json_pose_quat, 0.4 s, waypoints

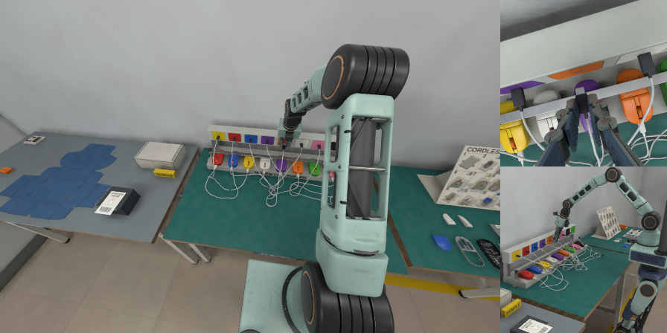R 660 64 182, 31 1 -95, 0 -100 -1, 15. Base. Camera -4 146 770, 64 9 -76, 14 -99 0
{"arm": {"position": [0.660, 0.064, 0.182], "rotation": [0.003, -0.988, -0.002, -0.156], "gripper": 0.015}, "base": [0.000, 0.000, 0.000]}

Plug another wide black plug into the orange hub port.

{"arm": {"position": [0.678, 0.059, 0.180], "rotation": [0.004, -0.988, -0.001, -0.155], "gripper": 0.000}}
